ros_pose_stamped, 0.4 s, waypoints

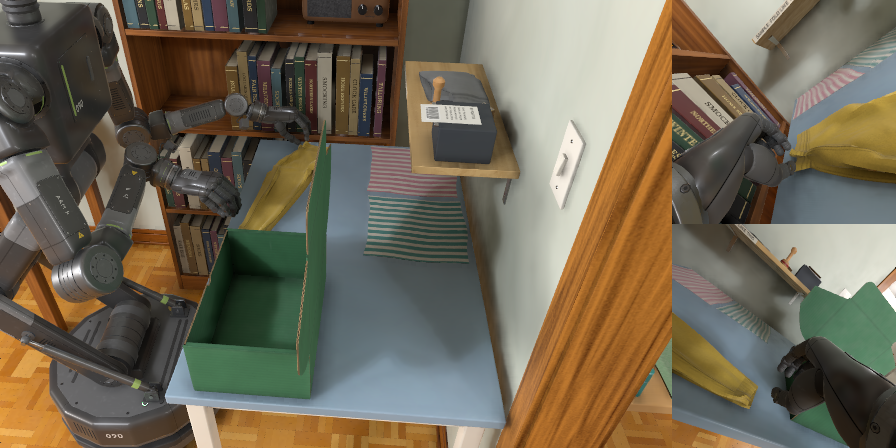R 366 -66 861, 49 -8 -87, 86 -13 50, 25, tips 15 27 124, 21 67 125, 4 67 125, -12 68 122, -28 69 109. L 513 389 794, 53 3 -85, -85 -5 -53, 16, tips 15 -31 124, 21 -63 125, 4 -62 125, -13 -63 121, -28 -65 109. Base. Camera 605 -1078 1623, 1 78 -62, 100 0 1
right_pose: {position: {x: 0.3660, y: -0.0658, z: 0.8609}, orientation: {x: 0.732, y: 0.630, z: 0.167, w: 0.197}}
right_gripper: {position: 0.0245}
right_thumb: {thumb_x: 0.0151, thumb_y: 0.0272, thumb_z: 0.1241}
right_index: {index_x: 0.0211, index_y: 0.0669, index_z: 0.1254}
right_middle: {middle_x: 0.0042, middle_y: 0.0666, middle_z: 0.1254}
right_ring: {ring_x: -0.0124, ring_y: 0.0676, ring_z: 0.1215}
right_little: {little_x: -0.0280, little_y: 0.0689, little_z: 0.1091}
left_pose: {position: {x: 0.5132, y: 0.3892, z: 0.7940}, orientation: {x: -0.700, y: 0.659, z: -0.188, w: 0.200}}
left_gripper: {position: 0.0159}
left_thumb: {thumb_x: 0.0152, thumb_y: -0.0314, thumb_z: 0.1245}
left_index: {index_x: 0.0206, index_y: -0.0627, index_z: 0.1251}
left_middle: {middle_x: 0.0038, middle_y: -0.0618, middle_z: 0.1248}
left_ring: {ring_x: -0.0125, ring_y: -0.0626, ring_z: 0.1214}
left_little: {little_x: -0.0278, little_y: -0.0650, little_z: 0.1091}
base: {forward: 0.0000, left: 0.0000, turn_left: 0.000}

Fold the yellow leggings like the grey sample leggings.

right_pose: {position: {x: 0.3660, y: -0.0657, z: 0.8609}, orientation: {x: 0.732, y: 0.630, z: 0.167, w: 0.197}}
right_gripper: {position: 0.0247}
right_thumb: {thumb_x: 0.0152, thumb_y: 0.0270, thumb_z: 0.1241}
right_index: {index_x: 0.0211, index_y: 0.0663, index_z: 0.1253}
right_middle: {middle_x: 0.0042, middle_y: 0.0667, middle_z: 0.1254}
right_ring: {ring_x: -0.0124, ring_y: 0.0669, ring_z: 0.1215}
right_little: {little_x: -0.0280, little_y: 0.0691, little_z: 0.1091}
left_pose: {position: {x: 0.4999, y: 0.3874, z: 0.8150}, orientation: {x: -0.696, y: 0.679, z: -0.163, w: 0.165}}
left_gripper: {position: 0.0303}
left_thumb: {thumb_x: 0.0152, thumb_y: -0.0244, thumb_z: 0.1245}
left_index: {index_x: 0.0206, index_y: -0.0697, index_z: 0.1251}
left_middle: {middle_x: 0.0038, middle_y: -0.0698, middle_z: 0.1248}
left_ring: {ring_x: -0.0125, ring_y: -0.0696, ring_z: 0.1214}
left_little: {little_x: -0.0278, little_y: -0.0720, little_z: 0.1091}
